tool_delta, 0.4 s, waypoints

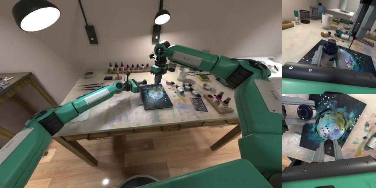R 114 357 536, 0 100 0, 76 0 64, 22. L 34 405 577, 88 18 44, 45 0 -89, 32. Base. Camera 497, 0 66 75, 100 0 0

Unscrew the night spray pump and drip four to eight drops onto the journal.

R497500499500500500478 L500500500500500500468 B500500500
